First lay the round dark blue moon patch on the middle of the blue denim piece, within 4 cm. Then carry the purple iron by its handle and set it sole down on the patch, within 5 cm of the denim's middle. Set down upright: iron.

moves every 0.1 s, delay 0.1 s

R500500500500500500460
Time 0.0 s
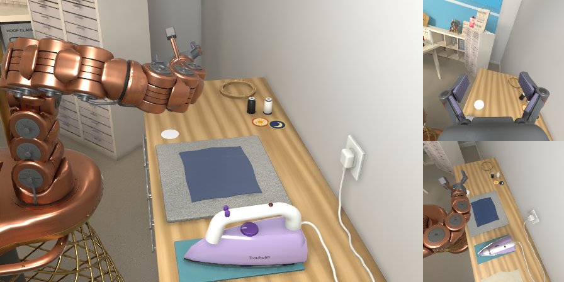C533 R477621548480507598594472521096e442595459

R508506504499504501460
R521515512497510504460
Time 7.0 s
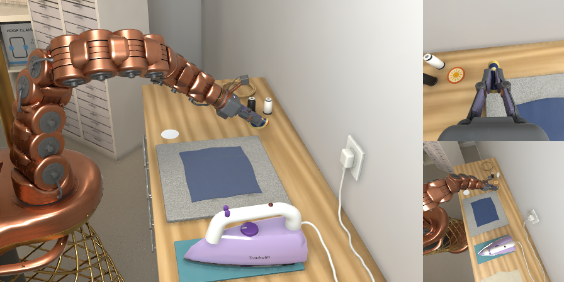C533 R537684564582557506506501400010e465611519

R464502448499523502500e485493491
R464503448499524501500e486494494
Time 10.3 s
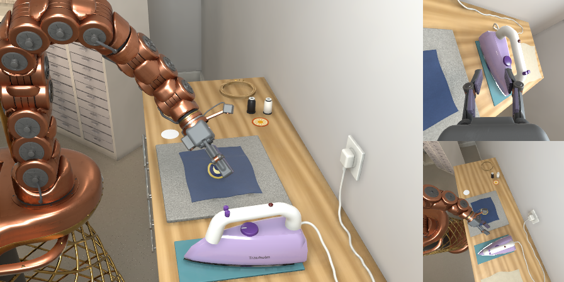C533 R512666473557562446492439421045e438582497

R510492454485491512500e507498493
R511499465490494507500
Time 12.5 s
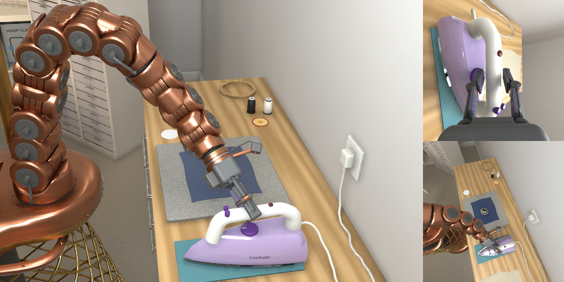C533 R525673445553560440509426434034e453589486

hold
hold
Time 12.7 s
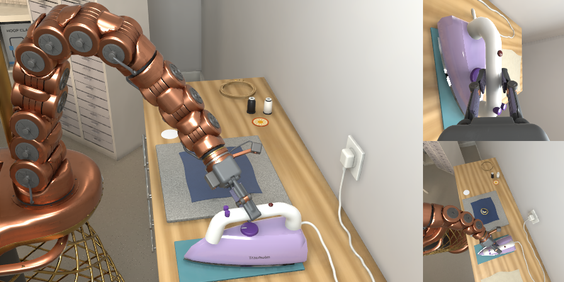C533 R525673445553560440509426434029e453589486

hold
hold
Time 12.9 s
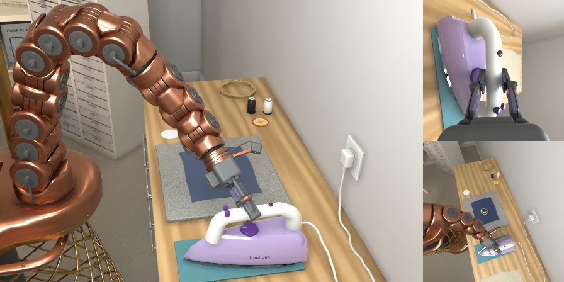C533 R525673445553560440509426434028e453589486

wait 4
R500499500
R500496500
R500492500
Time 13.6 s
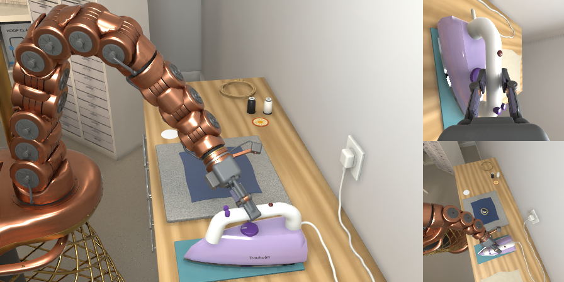C533 R525673445553560440509426434028e453589486

R500485500
R499480501
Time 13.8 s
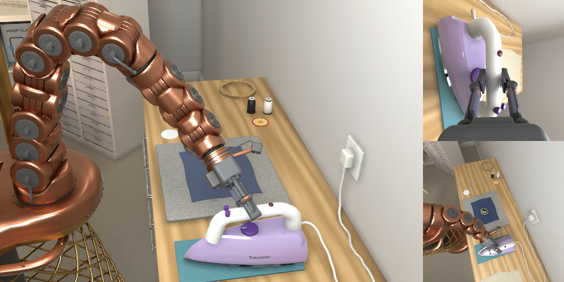C533 R525673445553561441510426433028e453589486

R499477503e490488505
R499479505
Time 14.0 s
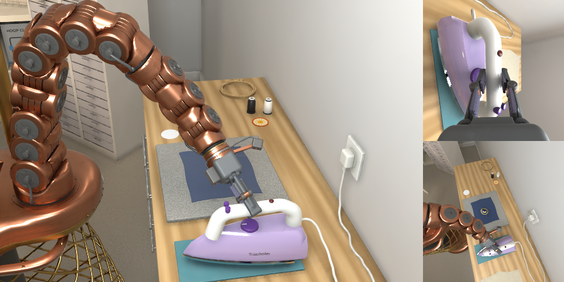C533 R525669445553561441510426433028e451587486

R499486504
hold
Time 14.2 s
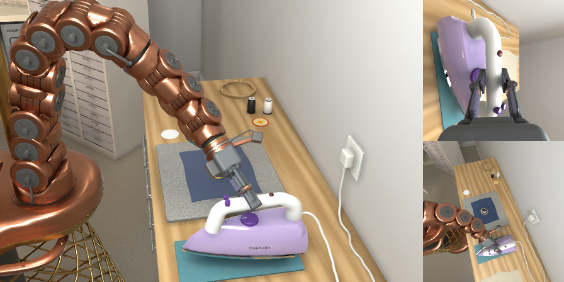C533 R525665446553561441510426433028e449584487

hold
hold
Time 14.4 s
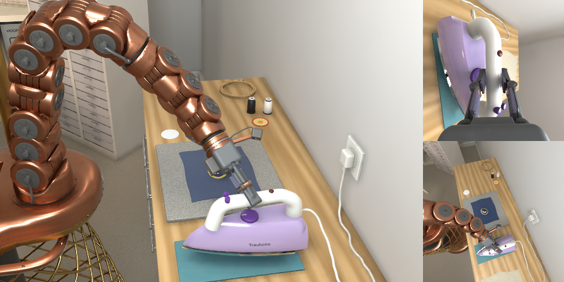C533 R525665446553560441510426433028e449584487

R497494510
R496490520
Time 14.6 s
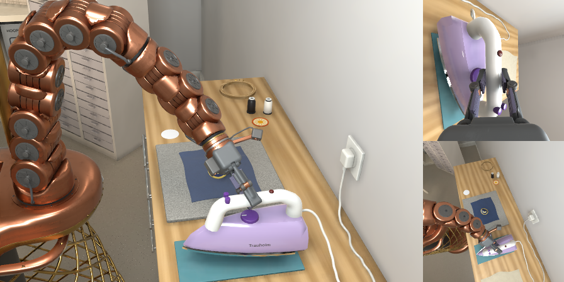C533 R525665446553560440510426434028e449584487

R494487530
R493487535
